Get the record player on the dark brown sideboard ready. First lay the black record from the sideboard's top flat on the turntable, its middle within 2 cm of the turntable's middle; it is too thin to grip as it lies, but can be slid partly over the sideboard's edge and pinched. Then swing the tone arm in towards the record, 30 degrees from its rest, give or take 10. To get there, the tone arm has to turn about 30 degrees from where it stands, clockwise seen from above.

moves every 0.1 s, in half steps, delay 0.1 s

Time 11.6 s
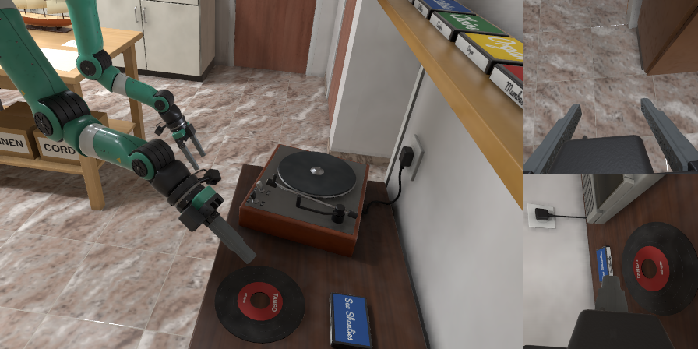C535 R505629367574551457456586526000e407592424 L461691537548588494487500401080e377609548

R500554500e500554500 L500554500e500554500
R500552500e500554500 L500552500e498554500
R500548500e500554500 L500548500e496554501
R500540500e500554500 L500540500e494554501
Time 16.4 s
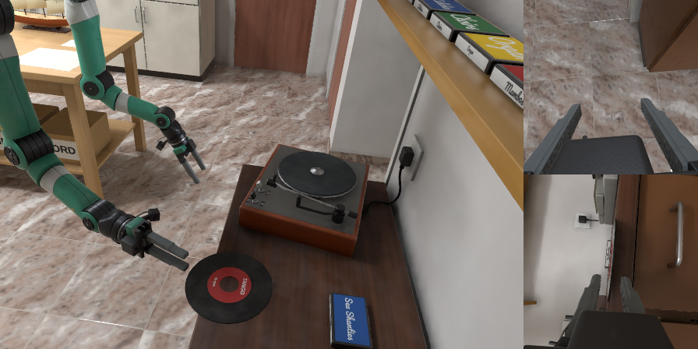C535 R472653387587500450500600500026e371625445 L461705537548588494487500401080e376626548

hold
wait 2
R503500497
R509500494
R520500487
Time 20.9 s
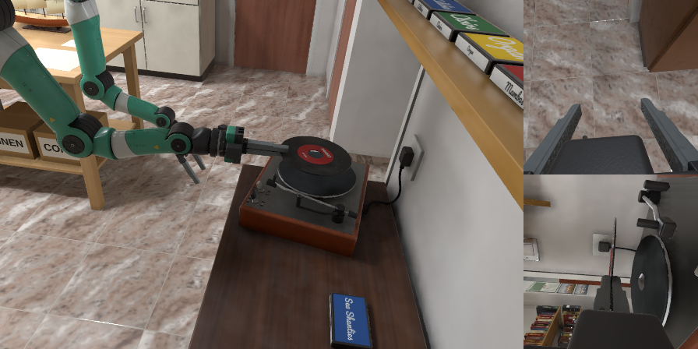C535 R527617445600506498494600500001e402616447 L461705537548588494487500401080e376626548

R525550539500492510500
R514532524499496506500
hold
hold
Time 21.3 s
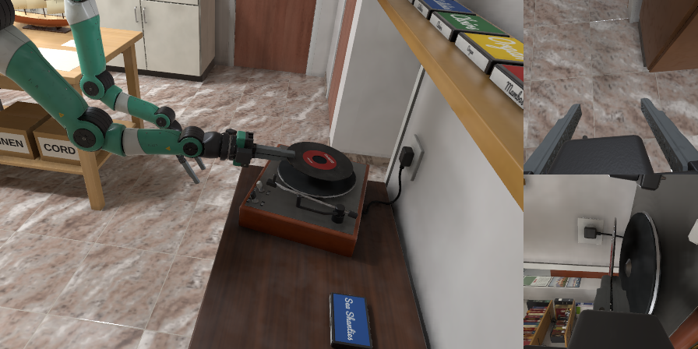C535 R531624452599511502489599500001e408612449 L461705537548588494487500401080e376626548

hold
hold
hold
R500510500
R500520500
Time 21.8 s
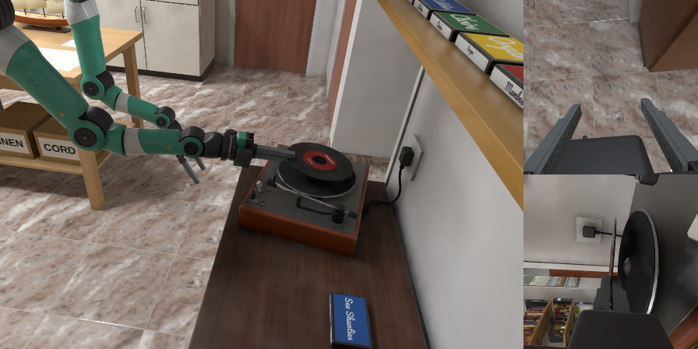C535 R531625452599511502489599499001e408612450 L461705537548588494487500401080e376626548

R500528500
R500528500
R500522500
R500514500
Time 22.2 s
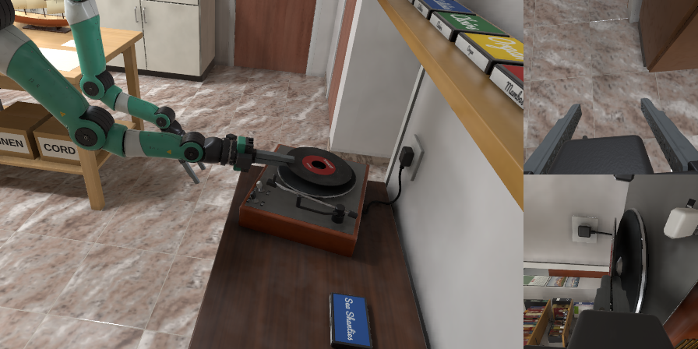C535 R531629452599511502489599499001e409612450 L461705537548588494487500401080e376626548

hold
R500502500500500500514
R500502500500500502512
hold
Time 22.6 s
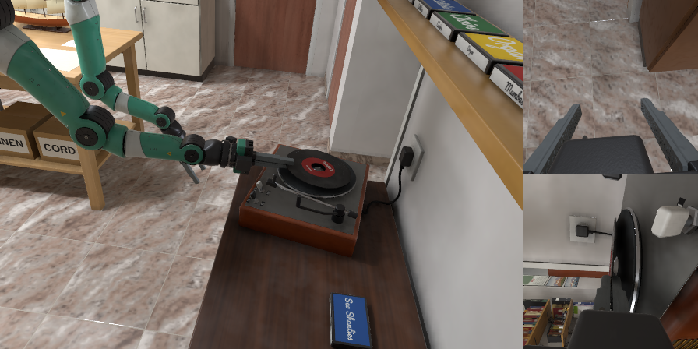C535 R531630452599511502489599499005e409611450 L461705537548588494487500401080e376626548

hold
hold
R496500499
R489500498
R477500499
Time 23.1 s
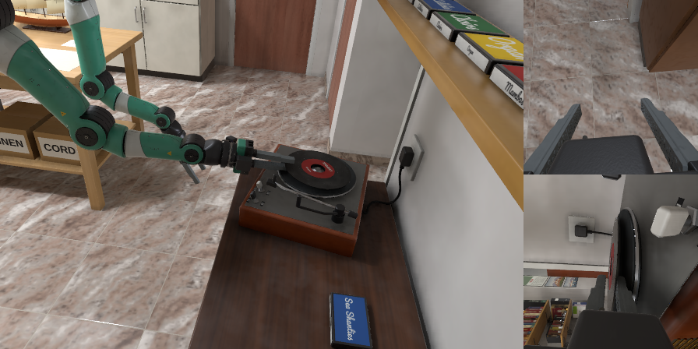C535 R531630452599512502488599499013e409612450 L461705537548588494487500401080e376626548

R469500499
R463500498
R461500499
R467500499
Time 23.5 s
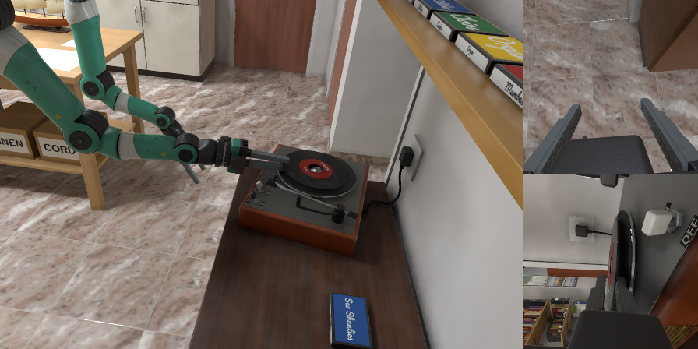C535 R527630452599512502488599500013e405615449 L461705537548588494487500401080e376626548

R475500500
hold
R494500501
hold
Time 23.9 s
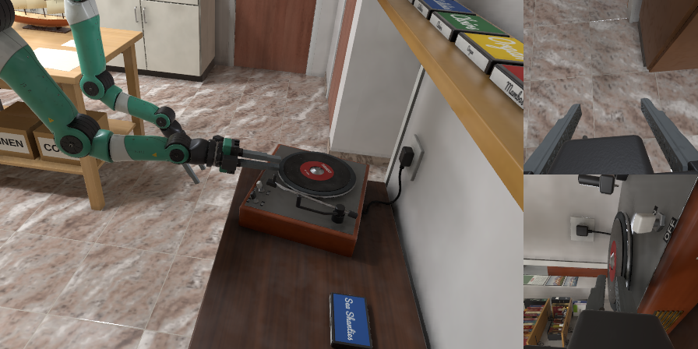C535 R522630452599512502488599500013e400617449 L461705537548588494487500401080e376626548

hold
hold
R499482494500500502487
R499462486501502504500
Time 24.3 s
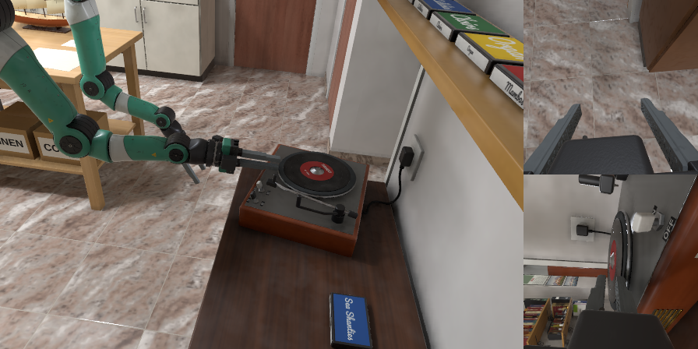C535 R522630452599512502488599499013e399617449 L461705537548588494487500401080e376626548

R499434469500506510500
R503416452500510516500
R513414423500514518500
R524428400501518520500
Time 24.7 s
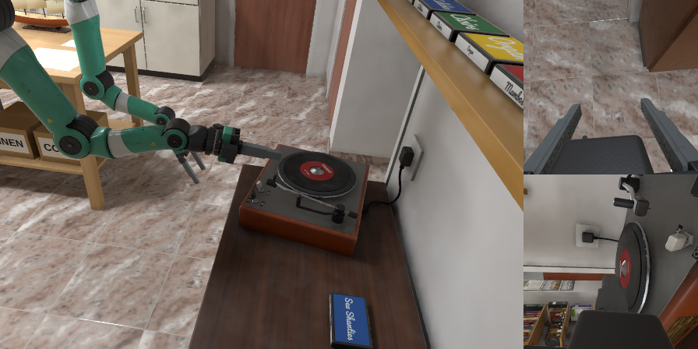C535 R522620447598518499482598500000e400617449 L461705537548588494487500401080e376626548

R528450379500522518500
R527468367502524518500
R523486357502524516500
R519498358503524514500
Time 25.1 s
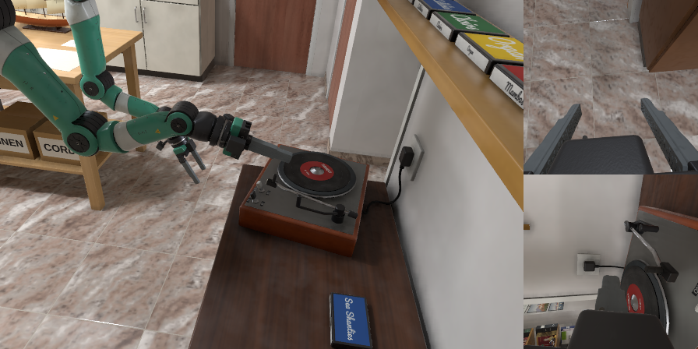C535 R526612428595528488472596503000e408612444 L461705537548588494487500401080e376626548

R515516376503522514500
R515536402504518516500
R514558437504512516500
R517570465504506518500
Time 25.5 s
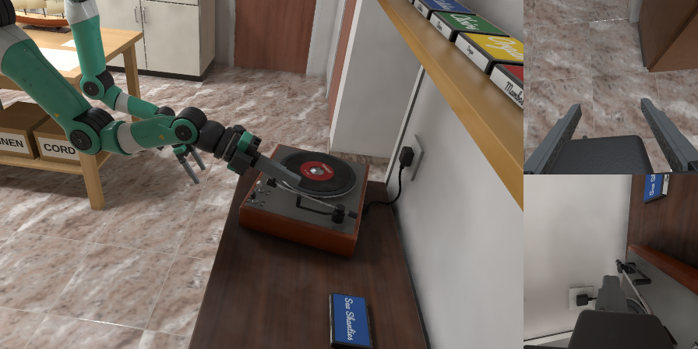C535 R529615408591536478465593509000e414606437 L461705537548588494487500401080e376626548

R513568485503502514500
R511554495503500512500
R506532499
hold
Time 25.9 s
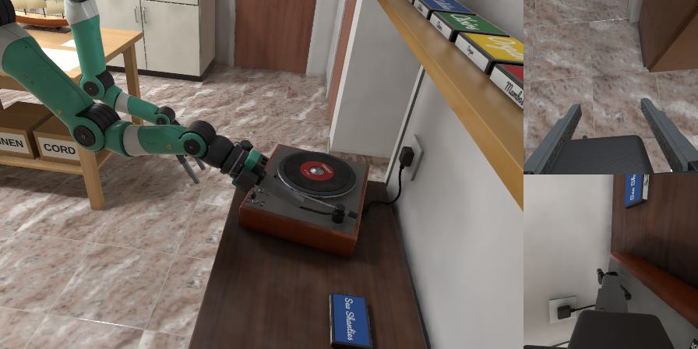C535 R531625405587543477458590511000e418603435 L461705537548588494487500401080e376626548

hold
hold
hold
R503500514500498500500
R506500527500496500500
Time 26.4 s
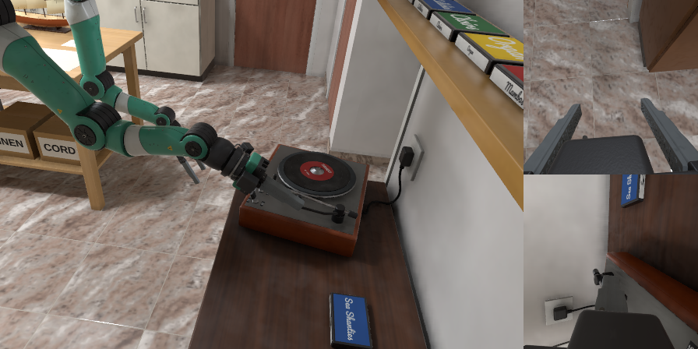C535 R531626405587544477458590511000e419602435 L461705537548588494487500401080e376626548

R511500540500494500500
R513500548500492500500
R517500549500490500500
R519500549500490500500
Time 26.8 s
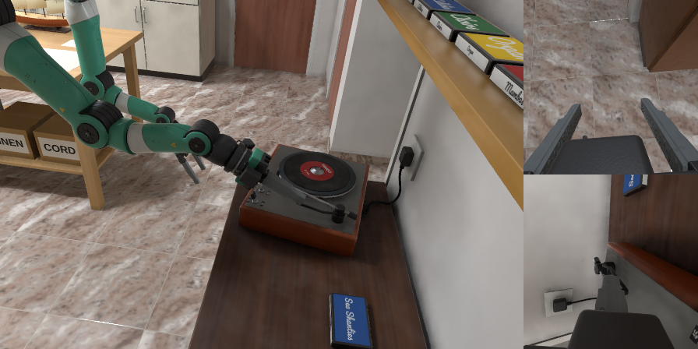C535 R533626411588544480457590510000e419602436 L461705537548588494487500401080e376626548

R520500543500492500500
R518500533500494500500
R511500522
hold
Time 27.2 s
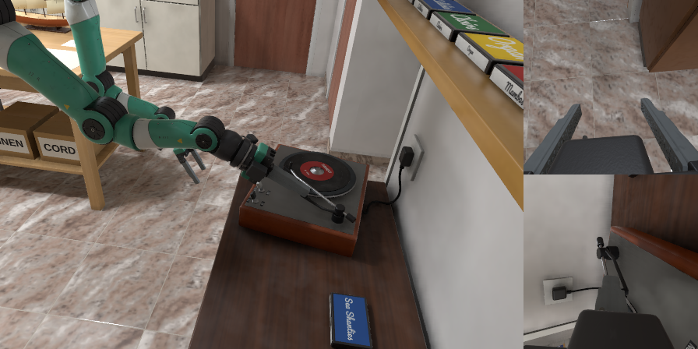C535 R536626418588544484457590508000e421600438 L461705537548588494487500401080e376626548

hold
hold
hold
R490494492500502498500
R476484487499502494500
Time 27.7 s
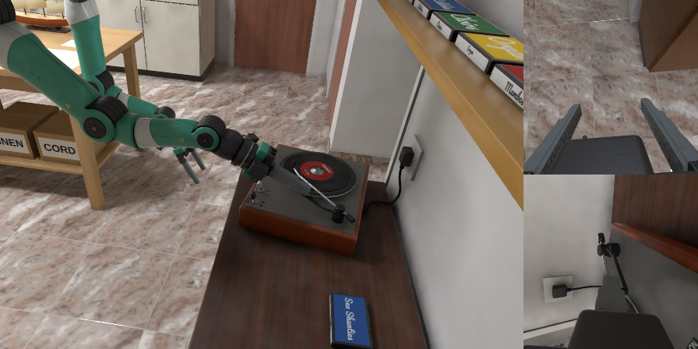C535 R537626419589544484457590507000e422600439 L461705537548588494487500401080e376626548

R451464484497504486500
R427446488495504477540
R405432497495504468540
R388428505494504464540
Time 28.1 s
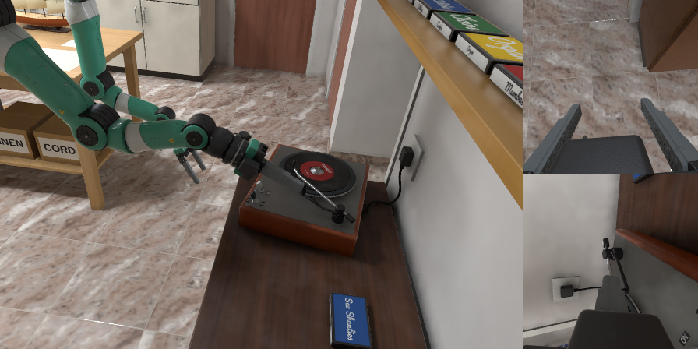C535 R530622417591538482462592507000e415606439 L461705537548588494487500401080e376626548

R379432511493502463540
R380438513492502465540
R396452513493502469538
R422464510495502477500
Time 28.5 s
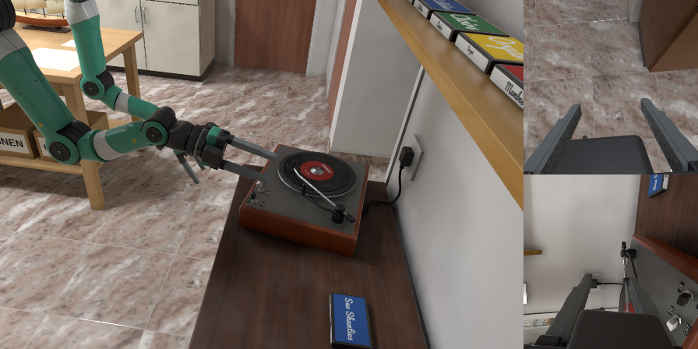C535 R512611418596520480481598504057e396619442 L461705537548588494487500401080e376626548

R454478506
R478488503498500492500
hold
hold
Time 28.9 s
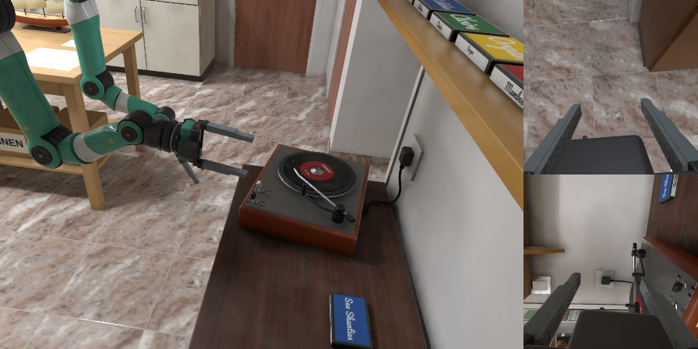C535 R502606419597510479490600502080e386622444 L461705537548588494487500401080e376626548

R500500500
hold
hold
hold
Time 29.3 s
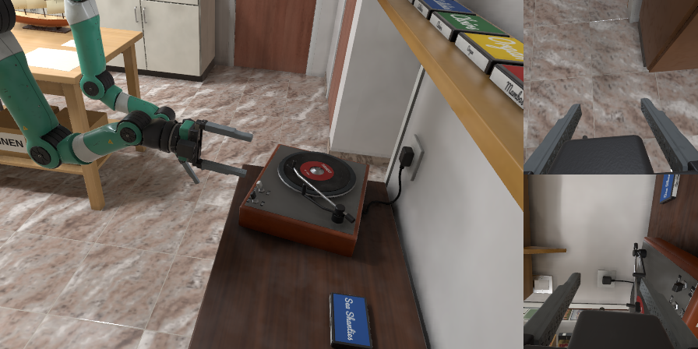C535 R502606419597509479491600502080e386623444 L461705537548588494487500401080e376626548

hold
hold
hold
hold
